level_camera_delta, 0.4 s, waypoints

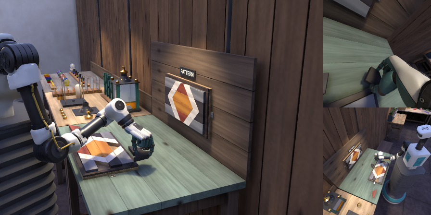R -82 555 1275, 3 100 -1, 96 -3 -26, 29, tips 15 16 124, 15 75 125, 7 45 63, -10 42 56, -22 41 51. Base. Camera 622, 0 27 96, 100 1 0

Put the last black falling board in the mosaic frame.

R501500500500499500485t501523495i503478494m500500500r500499501l500500500 B490515546
